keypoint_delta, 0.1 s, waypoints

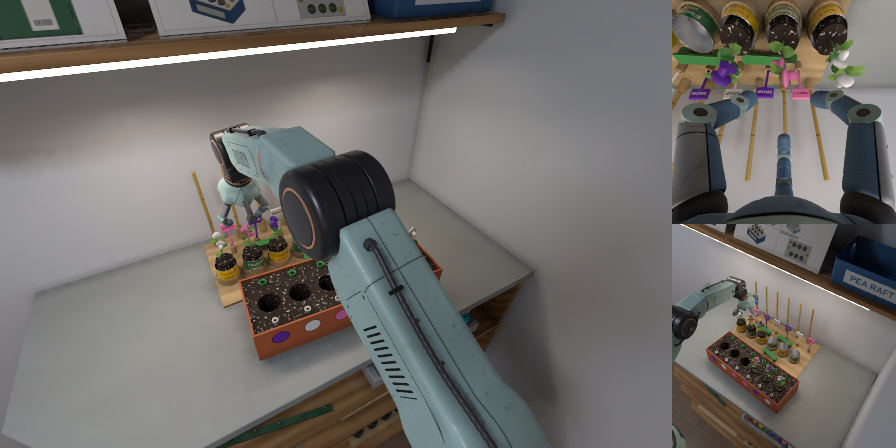R -245 502 671, -21 90 39, -97 -22 -1, 67, tips 0 -42 146, 36 21 147, -36 20 147. Base. Camera 1574, 0 63 77, 100 0 0

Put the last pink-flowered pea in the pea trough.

R499520500502500498502500502t500500500i500500500m500500500 B500500500
